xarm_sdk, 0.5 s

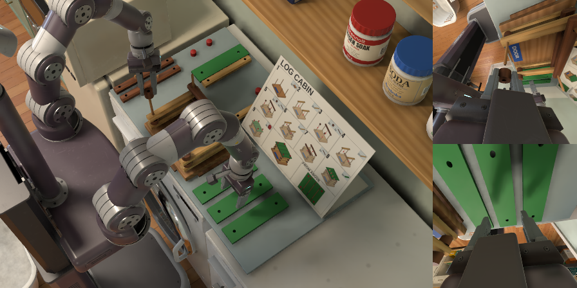R 391 -208 80, -17 0 -98, 1 -100 -1, 68. L 343 171 232, -21 -37 -91, 87 -50 0, 27. Base. Camera -53 -846 1694, 27 43 -86, 82 -57 -3
right.set_servo_cartesian([391.3, -208.1, 80.1, -179.6, 10.0, 0.7])
right.set_gripper_position(611)
left.set_servo_cartesian([343.4, 170.7, 231.5, -179.9, 25.1, 60.2])
left.set_gripper_position(245)
base.move(0.0, 0.0, 0.0)

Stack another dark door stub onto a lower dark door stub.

right.set_servo_cartesian([389.9, -208.8, 69.9, -179.8, 9.9, 0.5])
left.set_servo_cartesian([341.6, 170.7, 220.4, -180.2, 24.8, 60.2])
left.set_gripper_position(0)
